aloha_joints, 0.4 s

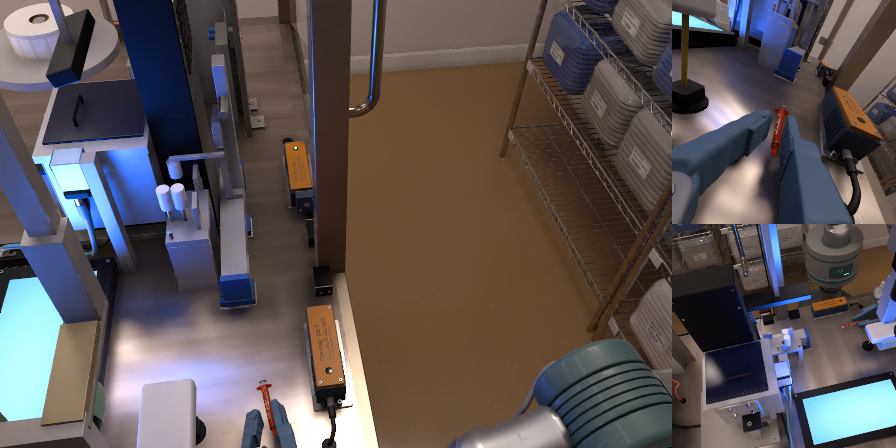R joints -9 51 83 -76 80 -51, 692 -137 19, 11 -95 -29, -99 -14 7, 17. Torso joints 79. Camera 660 264 848, -10 -67 -73, -99 14 0
[-0.154, 0.898, 1.444, -1.334, 1.390, -0.889, 0.19, 0.079]

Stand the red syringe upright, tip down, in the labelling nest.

[-0.146, 0.866, 1.444, -1.298, 1.369, -0.930, 0.20, 0.079]
